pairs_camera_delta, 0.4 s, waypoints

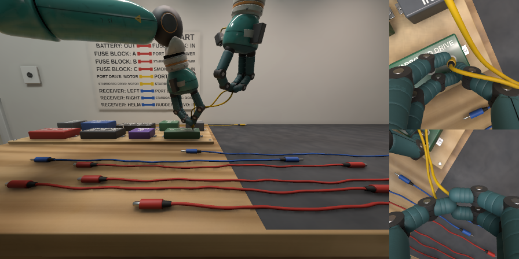R 92 -96 329, -8 89 45, 82 -20 54, 0, tips 0 -6 129, 12 3 130, -12 4 131. L -9 -29 401, 23 85 48, 88 4 -48, 0, tips 0 6 144, 12 -12 147, -12 1 143. Base. Head 0 13. Camera 125, 0 -98 -22

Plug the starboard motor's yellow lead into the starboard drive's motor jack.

R: position x=+0 y=+0 z=+0 grip=+1 thumb thumb_x=+0 thumb_y=+5 thumb_z=-3 index index_x=+0 index_y=-3 index_z=-2 middle middle_x=+0 middle_y=-3 middle_z=-2 | L: position x=+0 y=+3 z=+1 rotation rx=-0.1 ry=+0.0 rz=+0.1 thumb thumb_x=+0 thumb_y=-20 thumb_z=-12 index index_x=+0 index_y=+23 index_z=-11 middle middle_x=+0 middle_y=+11 middle_z=-6
